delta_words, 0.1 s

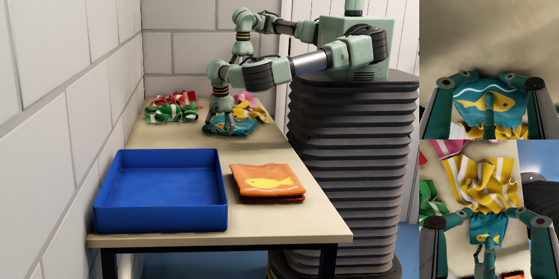R 141 316 1830, 1 100 0, 70 -1 -71, 70, tips 0 -43 147, 37 22 146, -37 22 146. L 55 484 1574, 7 98 16, -99 9 -12, 45, tips 0 30 147, 26 -15 147, -26 -15 146. Base. Camera 506, 0 31 95, 100 -1 0

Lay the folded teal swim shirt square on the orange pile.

R right 0 close 1t500500500i500500500m500500500 L down 2 open 1t500501500i500500500m500500500 B500500500
